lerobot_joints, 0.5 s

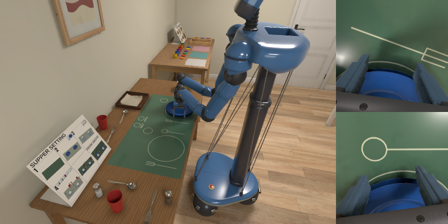R joints 10 6 105 -7 -108 -113, 463 -307 806, 2 -12 -99, -98 -18 0, 77. L joints -41 17 89 -5 -112 -40, 419 -60 803, -2 13 -99, 98 18 0, 75. Torso joints 644. Base. Camera 168 1216 1719, 22 -80 -56, -97 -26 -1
{"right_j1.pos": 9.7, "right_j2.pos": 5.8, "right_j3.pos": 104.9, "right_j4.pos": -6.9, "right_j5.pos": -108.2, "right_j6.pos": -112.6, "right_grip.pos": 82, "left_j1.pos": -41.5, "left_j2.pos": 17.4, "left_j3.pos": 88.6, "left_j4.pos": -4.8, "left_j5.pos": -111.8, "left_j6.pos": -39.9, "left_grip.pos": 80, "t1.pos": 643.6, "forward.pos": 0.0, "left.pos": 0.0, "turn_left.pos": 0.0}

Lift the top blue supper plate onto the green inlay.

{"right_j1.pos": 9.5, "right_j2.pos": 5.9, "right_j3.pos": 104.8, "right_j4.pos": -5.6, "right_j5.pos": -108.7, "right_j6.pos": -111.8, "right_grip.pos": 81, "left_j1.pos": -41.5, "left_j2.pos": 17.6, "left_j3.pos": 88.7, "left_j4.pos": -3.9, "left_j5.pos": -110.6, "left_j6.pos": -39.6, "left_grip.pos": 80, "t1.pos": 675.2, "forward.pos": 0.1, "left.pos": -0.1, "turn_left.pos": 0.0}
